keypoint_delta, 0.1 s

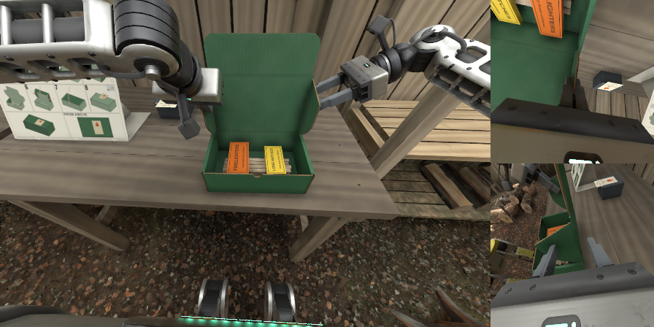R 175 193 386, -88 48 1, 2 0 100, 57. L -92 202 358, 6 76 65, -100 0 9, 2. Base. Head 3 48. Camera 1211, 0 75 66, 100 0 0

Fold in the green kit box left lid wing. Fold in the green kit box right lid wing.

R484497498492484504492485495 L500501501504502499495502499 B500500500
